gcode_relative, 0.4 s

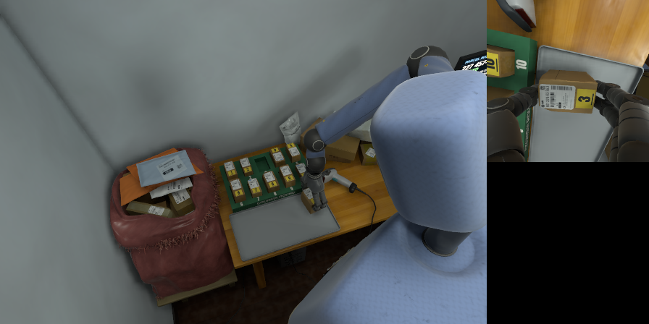R 583 -260 820, 0 0 -100, -99 10 0, 87, tips 0 -57 177, 15 52 178, -15 52 178. Base. Camera 11 277 2034, 59 -24 -77, -50 -86 -11

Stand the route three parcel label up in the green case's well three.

G91 G1 X0.3 Y0.1 Z11.2 A0.0 B0.0 C0.0 S69.6
M100 (thumb) 0.0 12.6 -1.8
M100 (index) 0.0 -9.5 -0.7
M100 (middle) 0.0 -10.1 -0.9
